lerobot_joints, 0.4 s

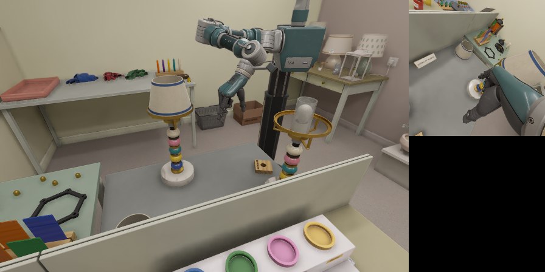R joints 115 63 -121 104 63 -83 99, 552 -363 343, -1 2 -100, 56 -83 -2, 71, tips 15 -12 123, 15 103 125, 6 44 74, -10 40 66, -22 39 60. Torso joints 752. Base. Camera 1242 -430 659, -85 -5 -52, -4 100 -1
{"j1.pos": 115.5, "j2.pos": 63.2, "j3.pos": -121.0, "j4.pos": 104.4, "j5.pos": 62.6, "j6.pos": -83.5, "j7.pos": 99.0, "grip.pos": 74, "thumb_x.pos": 14.7, "thumb_y.pos": -12.4, "thumb_z.pos": 122.8, "index_x.pos": 14.9, "index_y.pos": 103.1, "index_z.pos": 124.5, "middle_x.pos": 6.5, "middle_y.pos": 43.8, "middle_z.pos": 73.8, "ring_x.pos": -9.9, "ring_y.pos": 40.1, "ring_z.pos": 65.8, "little_x.pos": -21.5, "little_y.pos": 38.8, "little_z.pos": 59.6, "t1.pos": 752.2, "forward.pos": 0.0, "left.pos": 0.0, "turn_left.pos": 0.0}

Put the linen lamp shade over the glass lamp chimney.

{"j1.pos": 115.5, "j2.pos": 63.2, "j3.pos": -120.9, "j4.pos": 104.4, "j5.pos": 62.6, "j6.pos": -83.4, "j7.pos": 99.0, "grip.pos": 74, "thumb_x.pos": 14.7, "thumb_y.pos": -12.7, "thumb_z.pos": 123.4, "index_x.pos": 15.0, "index_y.pos": 105.2, "index_z.pos": 124.0, "middle_x.pos": 6.5, "middle_y.pos": 43.8, "middle_z.pos": 73.9, "ring_x.pos": -9.9, "ring_y.pos": 40.0, "ring_z.pos": 65.7, "little_x.pos": -21.3, "little_y.pos": 38.7, "little_z.pos": 59.6, "t1.pos": 752.3, "forward.pos": -20.3, "left.pos": -49.1, "turn_left.pos": 4.7}
